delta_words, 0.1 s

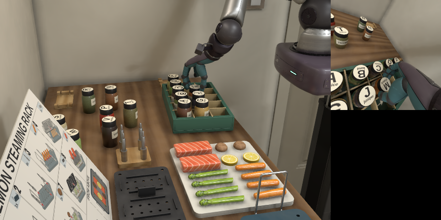R 103 452 1146, 0 100 1, -71 0 71, 41, tips 14 17 124, 24 73 126, 6 74 125, -10 42 56, -22 41 51. Base. Camera 1408, 0 43 90, 100 -1 0

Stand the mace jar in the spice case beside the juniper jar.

R left 15 up 29 away 1 open 17t500492500i500510499m500509500r500497505l500499503
